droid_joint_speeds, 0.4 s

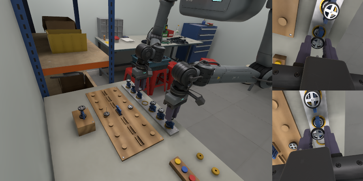R joints -3 17 -52 111 60 -100 85, 289 -102 69, 0 0 -100, -100 1 0, 28. L joints -19 9 -22 117 11 -96 -70, 292 154 70, 0 0 -100, -99 -12 0, 28. Torso joints 568. Base. Camera 702 441 481, -49 -69 -53, -84 53 9

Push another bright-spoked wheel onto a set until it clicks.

[-0.01, 0.01, -0.02, 0.01, 0.00, 0.00, 0.02, 1.00, -0.02, 0.03, -0.03, 0.03, 0.03, 0.01, 0.09, 1.00, 0.000, 0.000, 0.000, 0.000]
